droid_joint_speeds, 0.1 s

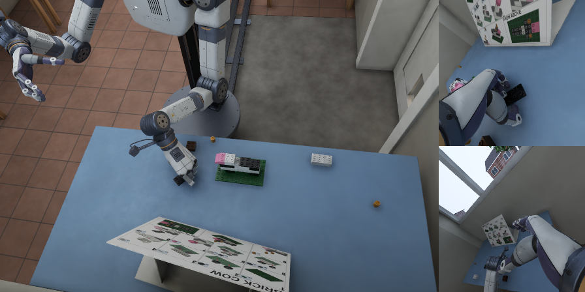R joints 36 18 -8 112 75 -72 60, 538 -48 341, -19 96 -19, 98 19 -3, 96, tips 15 -12 123, 21 106 124, 4 106 125, -13 107 122, -28 104 102. L joints 16 4 -3 103 -33 -102 60, 525 328 -3, 1 4 -100, -36 -93 -5, 28, tips 16 -17 107, 16 -77 108, 6 -43 74, -10 -40 66, -22 -39 60. Torso joints 614. Base. Camera 838 742 1002, -40 -31 -86, -48 87 -9

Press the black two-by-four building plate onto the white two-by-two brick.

[0.00, 0.00, 0.00, 0.01, 0.00, 0.00, 0.01, 0.00, 0.000, 0.000, 0.000, 0.000, 0.000, 0.000, 0.000, 0.000, 0.000, 0.000, 0.000, 0.000, 0.000, 0.000, 0.000, -0.02, -0.01, 0.00, -0.01, 0.00, 0.03, 0.02, 0.70, -0.013, -0.002, -0.001, 0.000, 0.000, 0.000, 0.000, 0.000, 0.000, 0.000, 0.000, 0.000, 0.000, 0.000, 0.000, -0.001, 0.000, 0.000, 0.00]
